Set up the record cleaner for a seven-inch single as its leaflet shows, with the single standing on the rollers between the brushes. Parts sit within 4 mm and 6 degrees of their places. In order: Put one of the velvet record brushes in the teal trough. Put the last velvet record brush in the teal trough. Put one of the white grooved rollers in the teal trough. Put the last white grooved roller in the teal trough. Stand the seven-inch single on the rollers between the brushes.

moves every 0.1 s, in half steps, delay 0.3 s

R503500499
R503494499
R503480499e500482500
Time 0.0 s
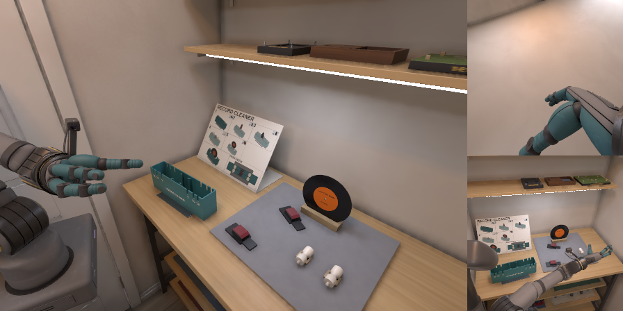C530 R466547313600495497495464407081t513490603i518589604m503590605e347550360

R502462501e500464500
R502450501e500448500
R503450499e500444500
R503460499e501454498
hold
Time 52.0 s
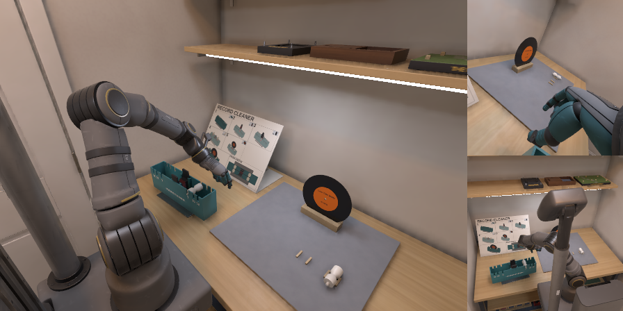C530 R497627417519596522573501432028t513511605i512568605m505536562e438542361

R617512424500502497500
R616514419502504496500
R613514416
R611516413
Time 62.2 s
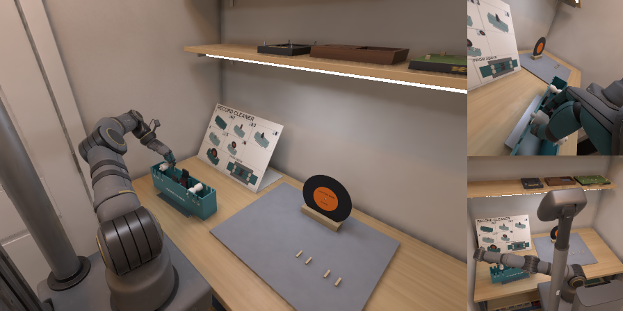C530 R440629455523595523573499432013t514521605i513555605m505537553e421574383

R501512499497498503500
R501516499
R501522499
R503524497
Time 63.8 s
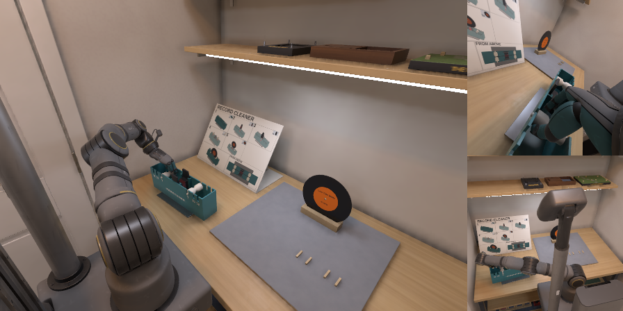C530 R440639455519596521575499434013t514521605i513555605m505537553e421578385

R503494500t500499500i500501500
R503490500t500499500
R503476500t500498500i500501500
R504462499t500498500i500502500
R516442493500498500500t500495500i500506500m500500501
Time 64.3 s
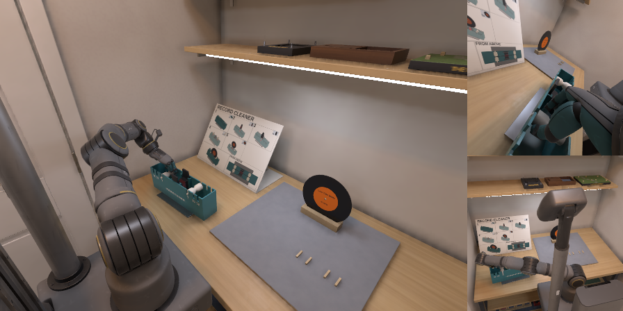C530 R440639455519596520575499434014t514520605i513556605m505537553e421577385

R536430489499496501500i500506500m500499505
R570430478496486504500m500499506
R602438468493476507500t499499500i500502500m500499506
R625450461488464508500m500500504
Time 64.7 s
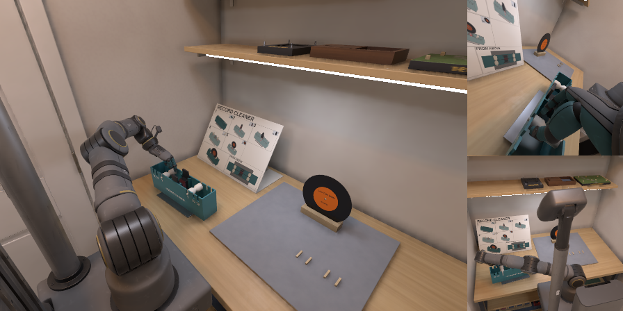C530 R440634455519596521575500434019t513517605i513559605m505537554e421575384

R636456458484458509500
R639462458483456508500m500501502
R639466458481456506500
R639468458483456505500e549448465
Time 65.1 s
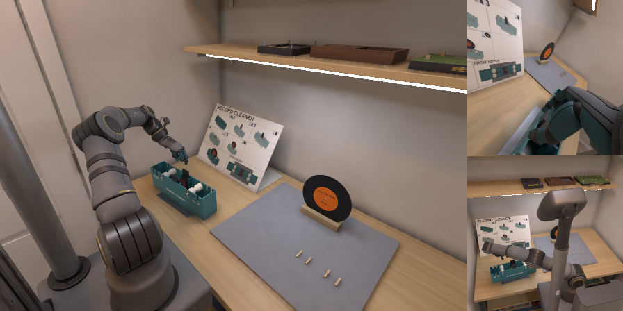C530 R454623450513597519582500443023t513514605i513564605m505536561e424561377

R640470457481454504500
R640470457481454504500
R640472457480454502500
R639472458482456501500
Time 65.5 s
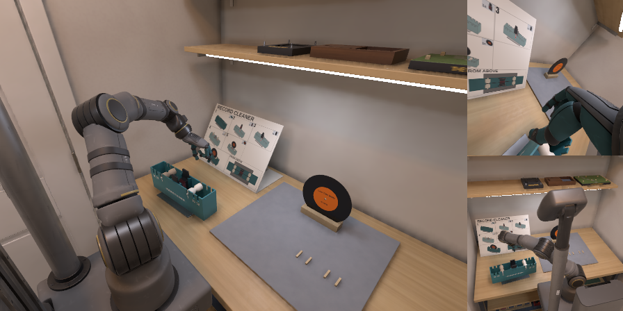C530 R477617443505599511594500466024t513514605i513564605m505537562e433549370

R639474458480456499500
R637476457482456498500
R637476457482454498500
R637478457482454495500
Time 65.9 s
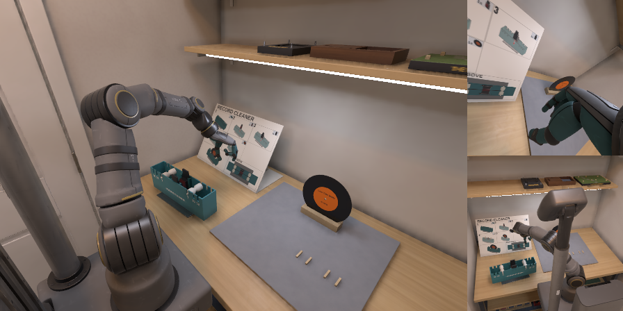C530 R500613436501600501600499493024t513514605i513564605m505537563e442544366

R639478458482454495500
R639480458482454492500
R637482457483454491500
R637482457483454491500
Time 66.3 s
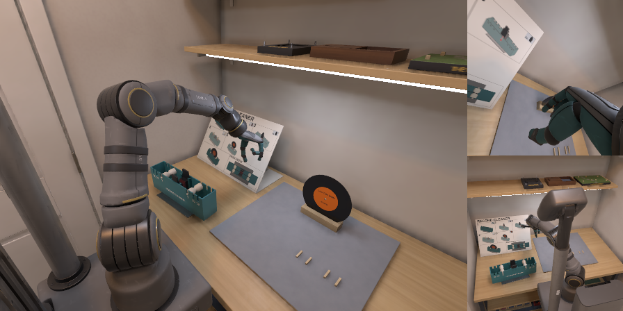C530 R522609429503599490598499519024t513514605i513564605m505537563e452541364

R636484455485456490500
R639488455485456490500
R636492455486458488500
R627496458489464488500
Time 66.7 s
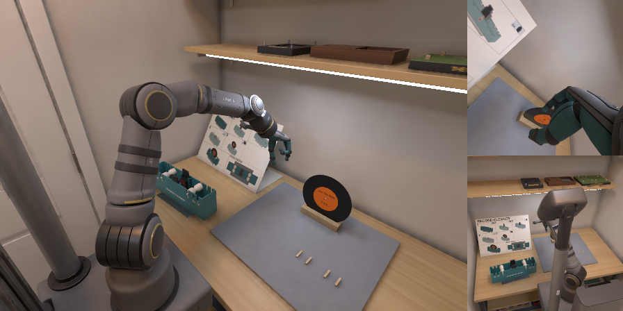C530 R545606421511598482590498544024t513514605i513564605m505537563e462542363

R612502462492472491500
R587510471
R562516478
R534514487501496499500
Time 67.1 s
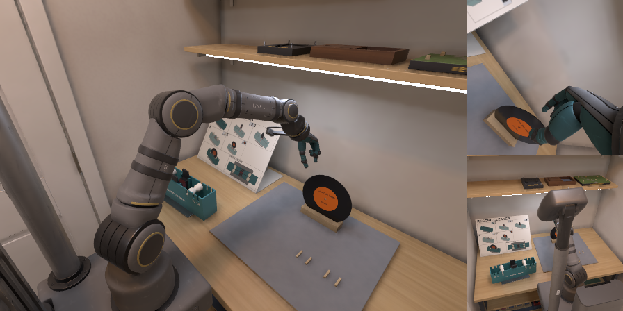C530 R568604414521595477577498564024t513514605i513564605m505537563e476546363

R514506495501498499500
hold
hold
hold
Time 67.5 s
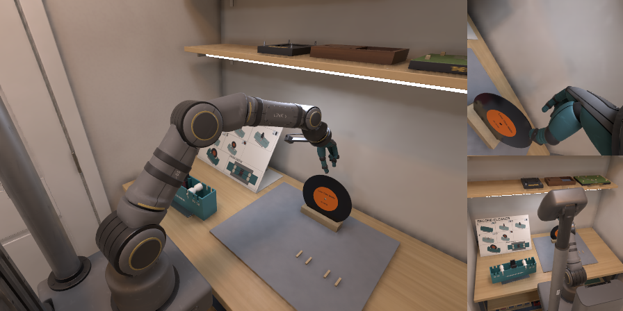C530 R580606410525594477572498569024t513514605i513564605m505537563e485550362

hold
R500500500
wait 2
Ri500502500
Rt500494501i501508501m499500510
Rt500485501i503515501m498512529
Rt500480499i506520499m499531539
Rt500482498m501548530
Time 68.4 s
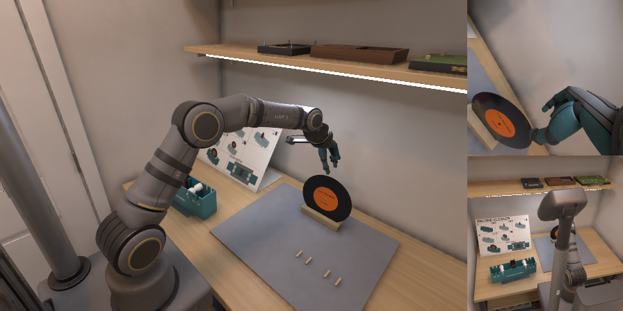C530 R581606410525594477572497570024t513514605i513564605m505537563e485550362

Ri504509498m502536513
Ri502505499m501522501
Rm500511499
Rm500507500
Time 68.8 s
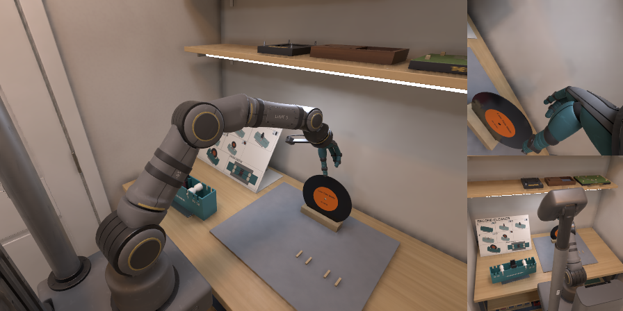C530 R581606410525594477572497570067t512495605i518584605m504565603e485550362

hold
hold
R500518497t500509501i500495501m500493500
R499536496t500515501i500489501m500488500
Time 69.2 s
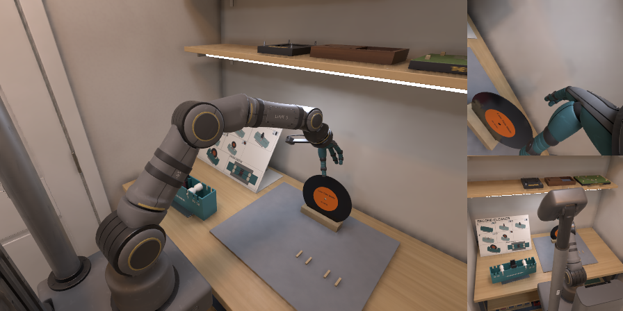C530 R581606410525594477572497570081t512490603i520589604m505589605e485550362

R500550494t500514501i500488501m500488500
R502550496t500512500i500489500m500488500
R503542497t500512500i500489500m500488500
R503532497t500512500i500489500m500488500
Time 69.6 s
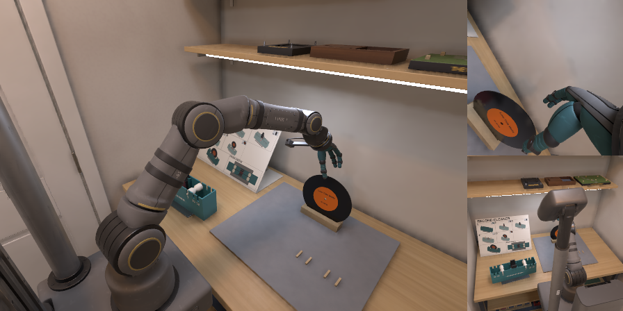C530 R581610409525594477572497570067t512501605i520581606m505581605e485550362

Rt500510500i500489500m500488500
Rt500503500m500495500
Rt500503500i500494500m500495500
R500500500i500498500m500499500
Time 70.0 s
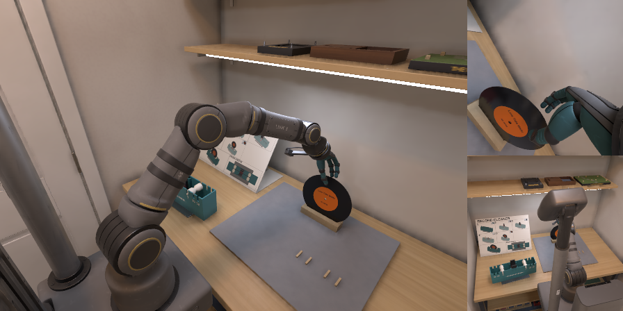C530 R581616409525594477572497570039t512515605i520567606m505566605e486551363

Rt501507499i500497499m500496499
Rt500501500m500499500
Rt500505499i500496499m500497499
Rt500503500i500497500m500496500
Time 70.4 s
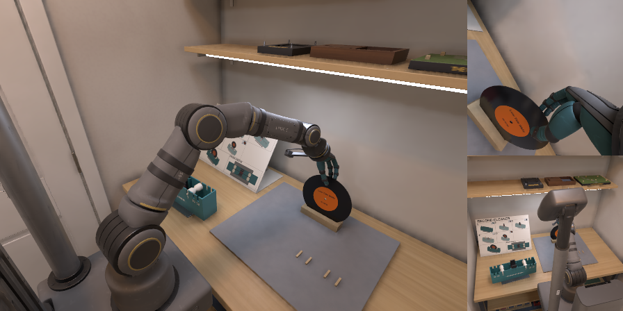C530 R581617409525594477572497570029t512519605i520560606m505561605e486552363

Rt500504500m500496500
Ri500497501m500496501
Rt500503500i500497500m500496500
Rt500504500i500496500m500495500
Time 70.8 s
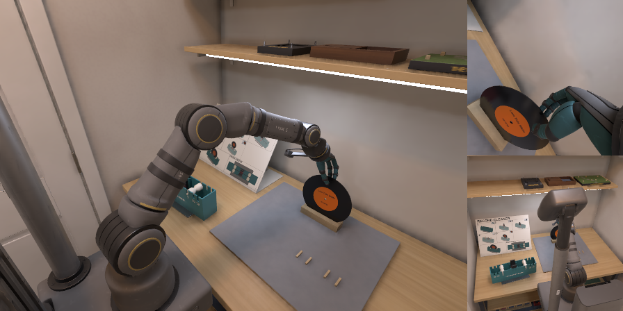C530 R581617409525594477572497570020t513524604i520556605m505557605e486552363

Rt500504500i500495500m500495500
Rt500504500m500495500
Rt500504500i500495500m500495500
Rt500504500i500495500m500495500
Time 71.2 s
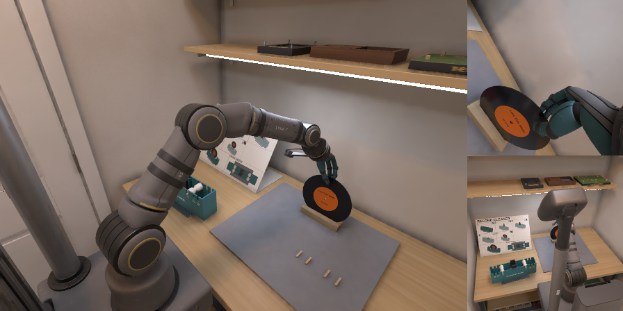C530 R581617409525594477572497570012t513527604i520552605m505551605e486552363

Rt500504500i500495500m500495500
Rt500504500i500495500m500496500
Rt500501499i500498499m500499499
Rt500507497i499497498m500497498
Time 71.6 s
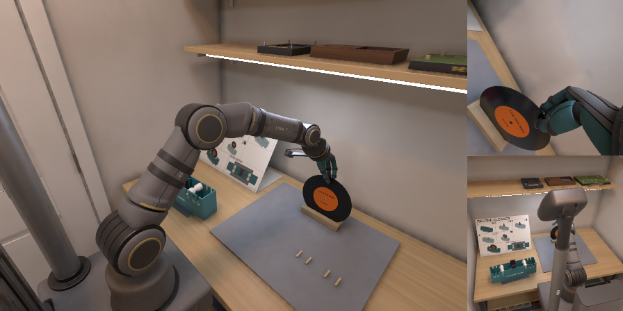C530 R581617409525594477572497570002t513532604i520547606m505545605e486552363

Rt501514494i499495497m500494496
Rt502516493i498494497m499493496
Rt502515494
Rt501514495
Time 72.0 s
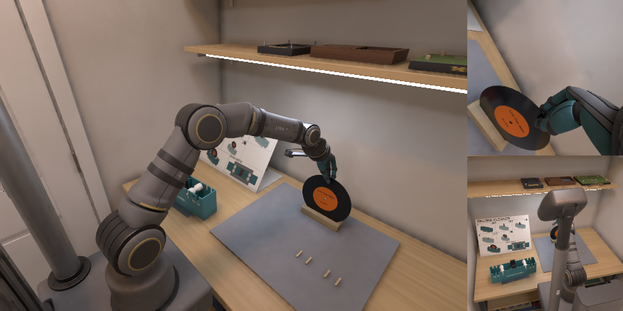C530 R581617409525594477572497570000t513533604i520544605m505544605e486552363

R501496499
R501484499
R501468499
R501450499
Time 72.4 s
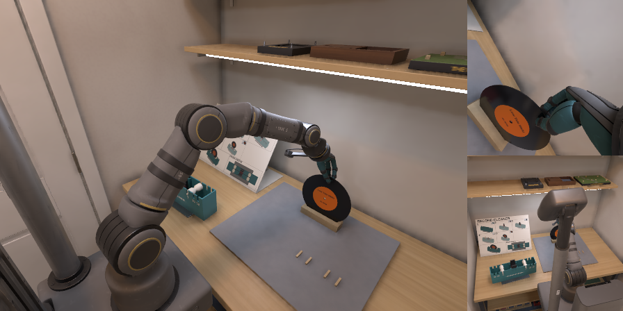C530 R581617409525594477572497570000t513534604i519544605m504544605e486552363

R499438501
R480434505
R453438511
R419446518500498500500
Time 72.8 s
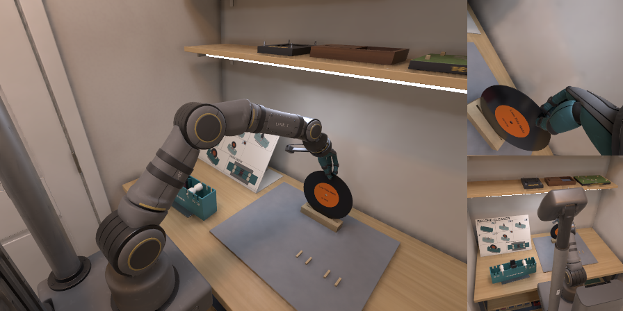C530 R581612409525594477572497570000t513534604i519544605m504544605e486551362

R393452523
R377458527499496499500
R370462528
R367468531500496500500
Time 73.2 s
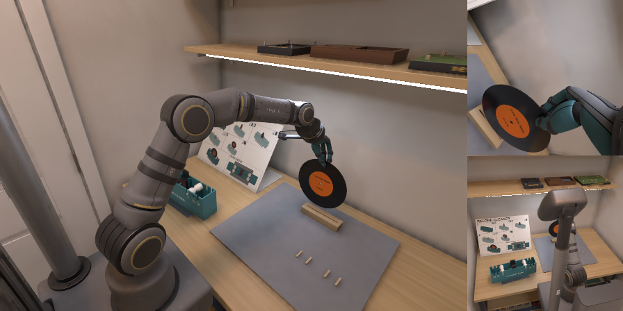C530 R573602411526594478571497570000t513535604i519545605m504544605e480546360

R366470529
R364474531500496500500
R364474531
R364476531499496499500
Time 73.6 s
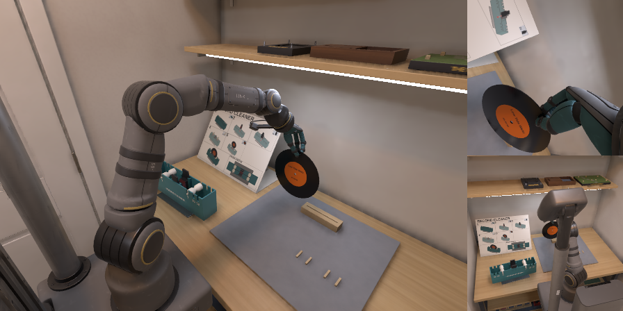C530 R551596416527594478570496572000t513535604i519545605m504544605e466539355

R364476531
R364478531499496501500
R364480531500496500500
R364480531500496500500
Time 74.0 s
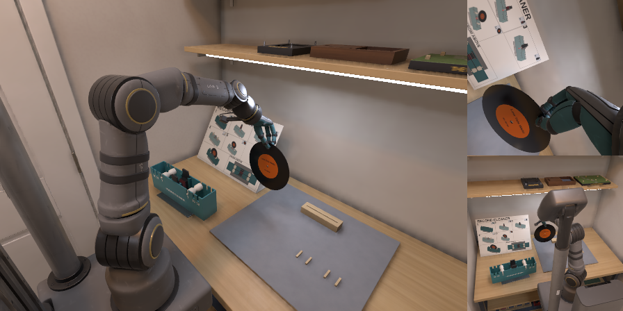C530 R529591421529593479568496573000t513535604i519545605m504544605e458535346

R364482531500496500500
R364482531
R364484531500496500500
R364486531
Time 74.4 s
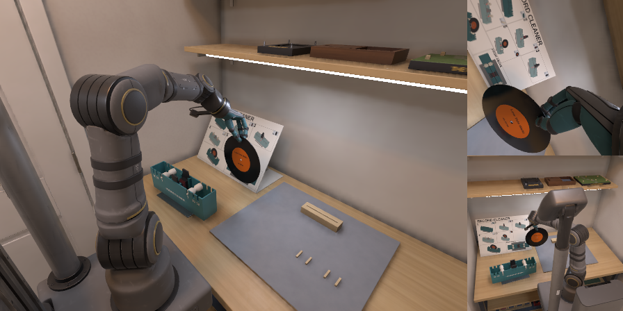C530 R506588427530593480566495575000t513535604i519545605m504544605e455533340

R364488531500496500500
R367490531500496500500
R369492529500496500500
R380496527
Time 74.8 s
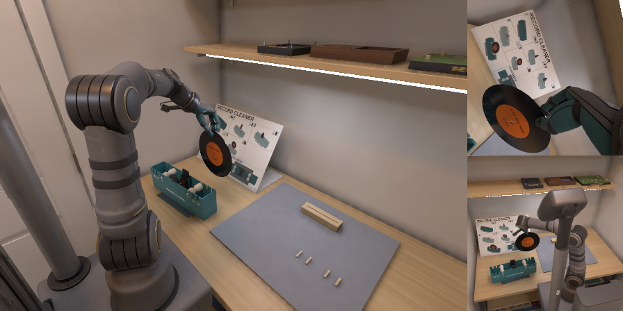C530 R483585432530593481565495576000t513535604i519545605m504544605e453533341

R396500523500498500500
R422506518
R446510512
R470510506
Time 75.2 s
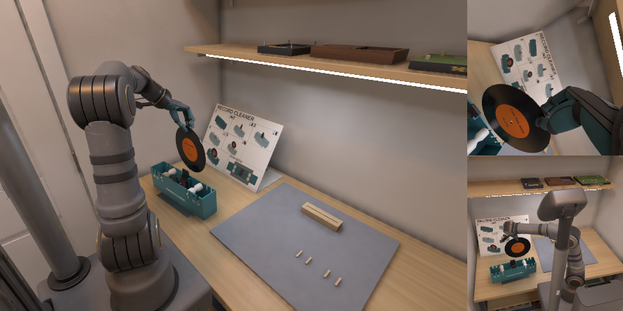C530 R461584437531593481563494577000t513535604i519545605m504544605e449535346

hold
hold
hold
hold
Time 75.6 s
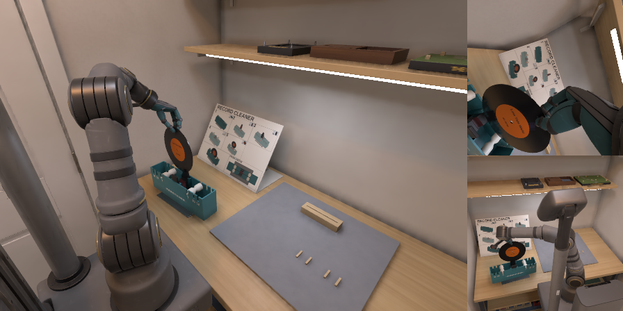C530 R452586439531593481563494577000t513535604i519545605m504544605e446536351

hold
R504498499
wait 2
R506498497500496500500
R504498496501492501500
R504498496503490503500
R503500497503490503500
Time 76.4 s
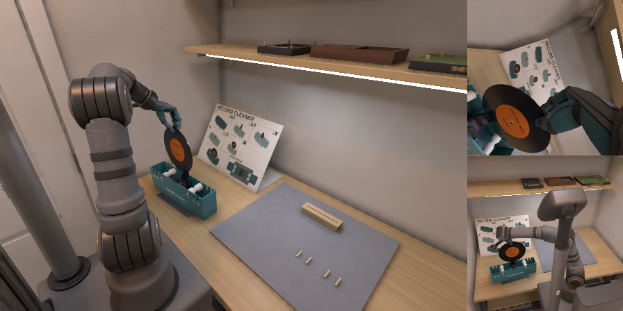C530 R452586439531593481563494577000t513535604i519545605m504544605e446536351

R503504497
R503508500501496501500
R503514500
R503520500
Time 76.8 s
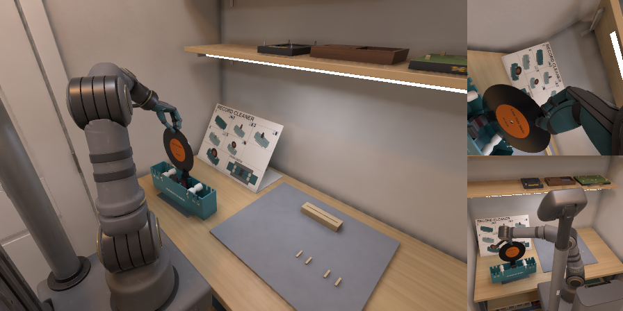C530 R452586439531594484559494581000t513535604i519545605m504544605e447535349

R503528497
R503532497t500513494m500493496
R503534497
R503534500
